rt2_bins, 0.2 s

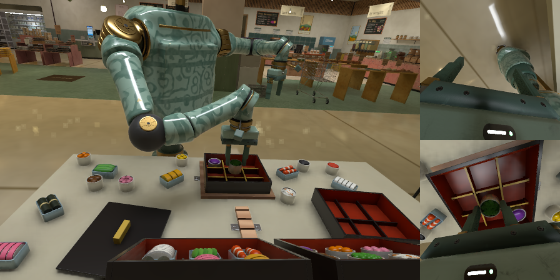R 390 -63 72, 0 1 -100, -75 -66 -1, 44. L 291 399 209, -1 0 -100, 0 -100 0, 110. Base. Camera 707 -640 447, -54 73 -42, 78 62 7

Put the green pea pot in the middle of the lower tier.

0 128 128 125 128 128 130 158 128 128 128 128 128 128 0 128 128 128
